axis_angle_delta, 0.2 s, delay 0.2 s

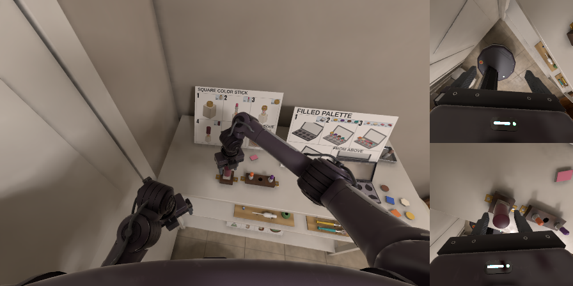R 524 -62 921, 0 0 -100, 30 -95 0, 56. L 285 132 1014, 0 -1 -100, 53 -85 0, 110. Base. Camera 130 0 1632, 61 -1 -80, -1 -100 0

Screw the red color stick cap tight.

right position: 0.0 -0.2 5.6; rotation: 0.26 -0.96 0.06 0.3
base: 0.0 0.0 0.0
